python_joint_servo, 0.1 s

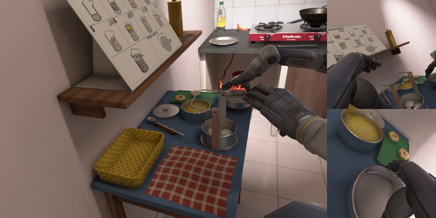R joints -83 -34 73 116 17 -69 27, 423 -255 53, 0 0 -100, 100 -7 0, 96, tips 15 -24 117, 22 118 117, 4 118 119, -13 114 117, -29 110 98. L joints 36 1 30 125 103 -115 -36, 295 212 272, 34 -69 -64, -59 37 -72, 96, tips 15 12 123, 21 -106 124, 4 -106 125, -13 -107 122, -28 -104 102. Torso joints 585. Base. Camera 316 755 590, 39 -78 -50, -92 -39 -10
right.servo_j([-1.454, -0.587, 1.274, 2.020, 0.294, -1.199, 0.465])
right.gripper.move(0.096)
right.move_thumb(0.015, -0.024, 0.117)
right.move_index(0.022, 0.118, 0.117)
right.move_middle(0.004, 0.118, 0.119)
right.move_ring(-0.013, 0.114, 0.117)
right.move_little(-0.029, 0.110, 0.098)
left.servo_j([0.634, 0.011, 0.526, 2.189, 1.797, -2.000, -0.627])
left.gripper.move(0.096)
left.move_thumb(0.015, 0.012, 0.123)
left.move_index(0.021, -0.106, 0.124)
left.move_middle(0.004, -0.106, 0.125)
left.move_ring(-0.013, -0.107, 0.122)
left.move_little(-0.028, -0.104, 0.102)
torso.move(0.585)
base.move(0.000, 0.000, 0.000)

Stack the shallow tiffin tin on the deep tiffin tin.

right.servo_j([-1.478, -0.520, 1.166, 2.128, 0.142, -1.325, 0.589])
right.move_thumb(0.012, -0.006, 0.122)
right.move_index(0.021, 0.103, 0.122)
right.move_middle(0.004, 0.109, 0.121)
right.move_ring(-0.012, 0.106, 0.120)
left.servo_j([0.633, 0.011, 0.526, 2.188, 1.796, -2.000, -0.629])
